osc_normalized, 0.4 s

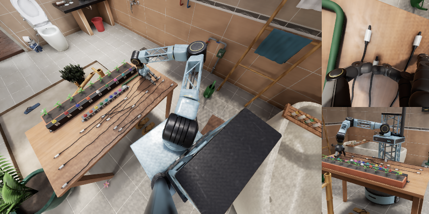R 722 -216 6, 1 -24 -97, -92 -38 8, 0, tips 0 -19 155, 30 116 165, 0 1 148, -30 116 164. Base. Camera -8 163 830, 39 -30 -87, -61 -79 0

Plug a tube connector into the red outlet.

[0.004, -0.002, 0.067, 0.004, -0.009, -0.014, 1.00, 0.000, 0.038, -0.011, 0.000, -0.045, 0.029, 0.000, -0.027, 0.011, 0.000, -0.054, 0.034, 0.000, 0.000, 0.000]
